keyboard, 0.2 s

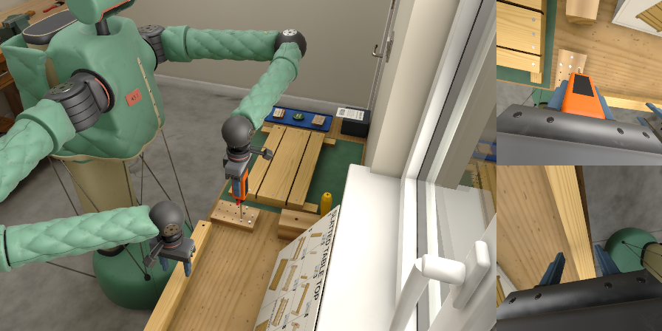R -201 929 665, 0 100 0, -96 0 27, 57. L -25 826 890, 2 100 -1, -32 0 -95, 42. Base. Camera 1009, 0 64 77, 100 0 0

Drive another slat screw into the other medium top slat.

L> s1 x10
